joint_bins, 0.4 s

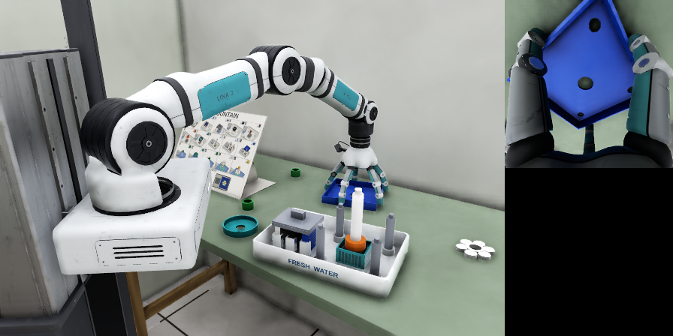R joints -43 72 46 0 62 71, 587 498 21, 0 0 -100, 89 -46 0, 158, tips 0 -96 144, 86 -27 146, 54 77 144, -53 77 144, -86 -27 145. Torso joints 689. Base. Camera 256 -591 506, 0 94 -34, 100 -2 -4

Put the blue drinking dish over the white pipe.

129 114 138 128 131 127 253 128 128 128 128 127 128 129 128 128 126 128 129 128 128 128 128 128 128 128
